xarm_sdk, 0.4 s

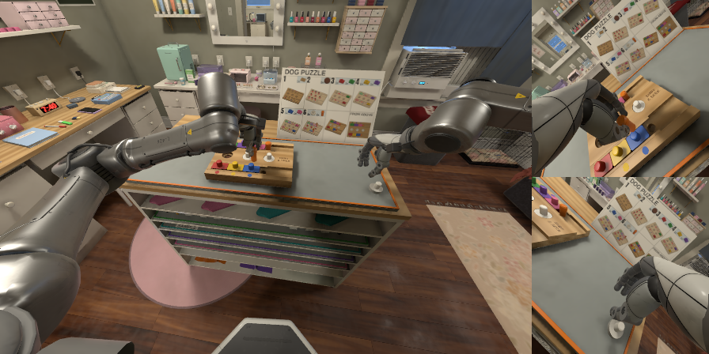R 564 -296 957, 4 1 -100, 99 14 4, 31, tips 15 27 134, 26 74 136, 7 74 135, -11 43 71. L 601 65 990, 5 -1 -100, -97 26 -5, 16, tips 16 -35 134, 26 -67 135, 7 -67 135, -11 -46 60. Camera 137 2 1323, 71 3 -70, 5 -100 0
right.set_servo_cartesian([564.5, -295.7, 957.2, 177.5, -0.1, 97.8])
right.set_gripper_position(254)
right.move_thumb(14.7, 27.2, 134.1)
right.move_index(26.2, 74.5, 135.5)
right.move_middle(6.9, 74.2, 135.1)
right.move_ring(-11.1, 43.3, 71.2)
left.set_servo_cartesian([601.1, 64.9, 990.0, -176.9, 0.0, -104.9])
left.set_gripper_position(128)
left.move_thumb(16.0, -34.9, 133.8)
left.move_index(25.6, -66.9, 135.2)
left.move_middle(7.0, -66.5, 134.8)
left.move_ring(-11.2, -46.4, 60.4)

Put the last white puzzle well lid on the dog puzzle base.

right.set_servo_cartesian([550.6, -348.9, 933.4, 177.7, -0.1, 97.7])
right.set_gripper_position(257)
right.move_thumb(14.9, 27.2, 134.1)
right.move_ring(-11.1, 44.1, 70.8)
left.set_servo_cartesian([590.9, 33.0, 972.7, -176.7, -0.2, -105.0])
left.set_gripper_position(7)
left.move_thumb(17.1, -54.2, 127.6)
left.move_index(23.8, -57.0, 132.0)
left.move_middle(6.6, -56.8, 130.8)
left.move_ring(-11.1, -46.1, 60.2)
